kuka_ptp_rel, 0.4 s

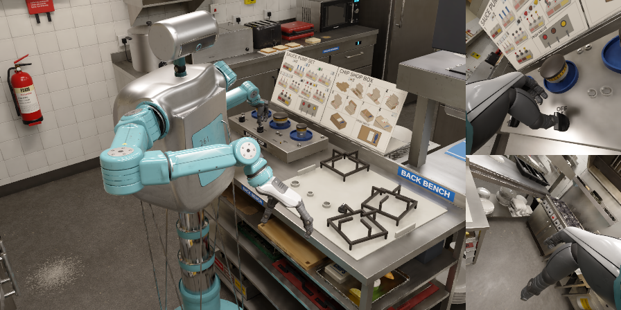R joints 106 63 -104 114 -115 65 -121, 491 -282 319, 0 0 -100, 100 0 0, 96, tips 15 -12 123, 21 106 124, 4 106 125. L joints -41 17 75 102 27 -69 33, -17 706 114, 0 -1 -100, 1 -100 1, 42, tips 16 -18 125, 21 -75 125, 4 -75 125. Torso joints 492. Base. Camera 817 -1127 1006, -43 77 -47, 89 46 -5

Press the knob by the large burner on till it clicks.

R: PTP_REL {A1 0.12, A2 -0.60, A3 0.07, A4 0.15, A5 -0.12, A6 0.50, A7 0.60}
L: PTP_REL {A1 1.41, A2 -0.08, A3 -1.61, A4 -3.58, A5 -1.17, A6 3.23, A7 -0.65}
L: GRIP(41.1)
L: SET_thumb({thumb_x 0.1, thumb_y -1.1, thumb_z 0.1})
